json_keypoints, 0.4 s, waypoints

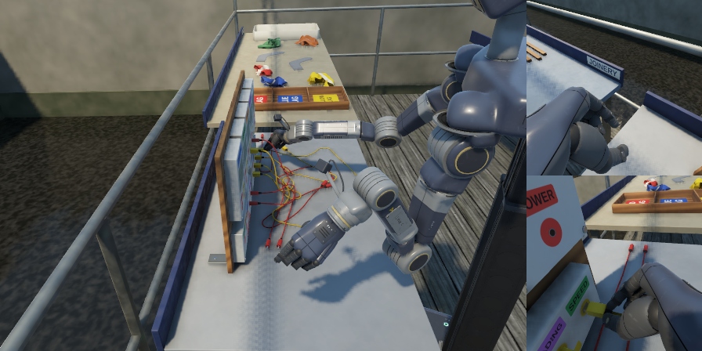R 757 -243 80, 64 24 -73, 39 -92 4, 0, tips 15 36 125, 16 56 127, 6 44 74, -10 40 66, -21 39 60. L 378 460 242, 61 -8 -79, -17 -98 -3, 15, tips 15 -26 124, 15 -68 126, 6 -44 74, -10 -40 66, -21 -39 59. Base. Camera 147 1010 809, 38 -76 -53, -90 -43 -3
{"right": {"points": [680.5, -272.0, 168.3, 752.8, -234.0, 79.9, 760.7, -252.4, 80.7], "thumb": [14.8, 36.2, 124.8], "index": [15.9, 56.4, 126.5], "middle": [6.0, 43.8, 74.2], "ring": [-9.6, 40.1, 65.7], "little": [-21.0, 38.9, 59.6]}, "left": {"points": [305.3, 470.1, 337.1, 375.4, 443.4, 241.8, 381.4, 477.5, 243.0], "thumb": [14.7, -26.2, 124.3], "index": [15.1, -68.0, 125.7], "middle": [6.2, -43.6, 74.0], "ring": [-9.8, -40.3, 66.0], "little": [-20.9, -39.2, 59.4]}, "base": [0.0, 0.0, 0.000]}

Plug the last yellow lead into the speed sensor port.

{"right": {"points": [683.8, -269.4, 171.0, 754.9, -231.1, 81.8, 762.5, -249.6, 82.1], "thumb": [15.8, 46.3, 120.7], "index": [18.3, 43.3, 121.9], "middle": [6.0, 43.8, 71.2], "ring": [-9.6, 40.1, 62.7], "little": [-20.0, 38.9, 56.4]}, "left": {"points": [305.5, 470.2, 337.0, 375.6, 443.8, 241.7, 381.5, 477.4, 242.8], "thumb": [14.8, -26.3, 124.3], "index": [14.9, -67.6, 125.6], "middle": [5.8, -43.2, 73.6], "ring": [-9.9, -40.3, 65.4], "little": [-21.4, -39.3, 58.9]}}
